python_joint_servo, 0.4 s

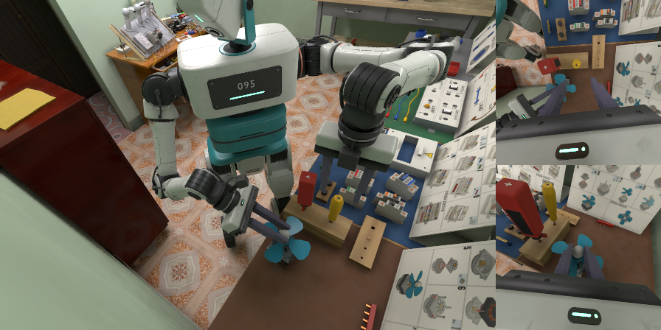R joints 23 15 -24 120 -133 84 -16, 467 4 125, 37 68 -64, 88 -48 1, 27. L joints 106 29 -83 87 -76 106 -160, 473 133 280, 0 1 -100, 66 75 0, 62. Torso joints 369. Base. Camera 757 -95 759, -66 7 -75, 22 97 -10
right.servo_j([0.400, 0.254, -0.424, 2.099, -2.327, 1.469, -0.284])
right.gripper.move(0.027)
left.servo_j([1.856, 0.507, -1.442, 1.526, -1.328, 1.850, -2.796])
left.gripper.move(0.062)
torso.move(0.369)
base.move(0.000, 0.000, 0.000)

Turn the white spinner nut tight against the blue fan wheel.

right.servo_j([0.401, 0.258, -0.420, 2.107, -2.321, 1.477, -0.279])
right.gripper.move(0.040)
